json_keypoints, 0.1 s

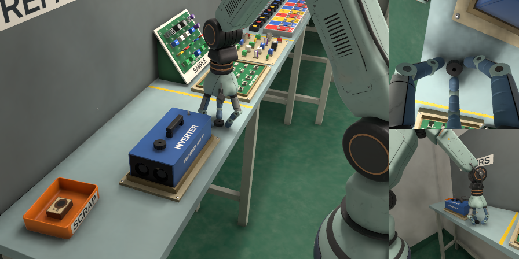R 359 -216 17, -1 1 -100, 98 -17 -1, 37, tips 0 -26 147, 23 13 147, -23 13 147. Base. Camera 48 700 613, 33 -77 -54, -92 -39 0
{"arm": {"points": [360.1, -217.1, 137.4, 331.0, -211.5, 17.6, 387.5, -221.4, 17.2], "thumb": [0.0, -26.3, 146.6], "index": [23.4, 13.1, 146.7], "middle": [-23.2, 13.5, 146.7]}, "base": [0.0, 0.0, 0.000]}

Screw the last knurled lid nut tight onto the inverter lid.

{"arm": {"points": [360.1, -217.1, 137.5, 334.6, -212.1, 17.7, 384.0, -220.8, 17.3], "thumb": [0.0, -21.9, 145.1], "index": [18.6, 10.5, 144.8], "middle": [-18.5, 10.9, 144.7]}}
